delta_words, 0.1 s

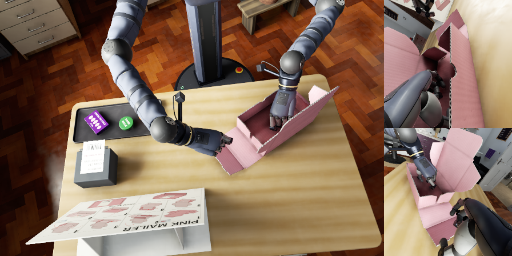R -15 859 378, 15 96 24, 97 -9 -24, 35, tips 15 12 111, 15 82 113, 6 43 75, -10 40 66, -21 39 60. L 220 943 480, 22 96 -14, 48 2 88, 29, tips 14 -17 107, 16 -78 107, 6 -43 75, -10 -40 66, -22 -39 59. Camera 943, -9 89 44, 99 10 0

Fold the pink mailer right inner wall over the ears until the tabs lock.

R left 24 down 8 away 3 tipaway 5 cw 10 tipright 1 open 1t500499501i500500500m500500500r500501499l500500499 L right 2 down 27 away 2 tipaway 1 open 6t504503503i500496502m500500500r500500500l500500500
